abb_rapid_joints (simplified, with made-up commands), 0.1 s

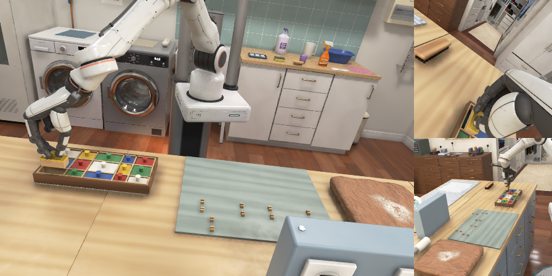R joints 43 36 86 -59 56 75, 498 -543 109, 2 2 -100, -27 -96 -2, 4, tips 22 53 176, 34 77 178, 9 79 178, -14 61 79, -31 59 72. Torso joints 589. Base. Camera 1259 -343 579, -84 26 -48, 23 96 12
MoveAbsJ [42.6,36.4,86.1,-58.7,56.1,75.5], v10, fine, tool0;
g_MoveTo 4.0;
Set_thumb [21.6,52.8,176.4];
Set_index [34.3,77.3,178.0];
Set_middle [8.9,78.8,177.9];
Set_ring [-14.0,60.9,79.2];
Set_little [-30.9,59.1,72.4];
Set_torso [589.5];
Set_base [0.0,0.0,0.0];

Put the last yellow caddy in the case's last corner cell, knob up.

MoveAbsJ [43.2,38.1,85.8,-60.0,54.1,77.9], v150, fine, tool0;
g_MoveTo 0.0;
Set_thumb [22.5,69.1,171.2];
Set_index [32.3,69.8,175.3];
Set_middle [8.3,69.8,173.9];
Set_ring [-14.2,61.3,78.6];
Set_little [-30.3,59.0,72.5];
Set_base [0.0,-0.1,0.0];
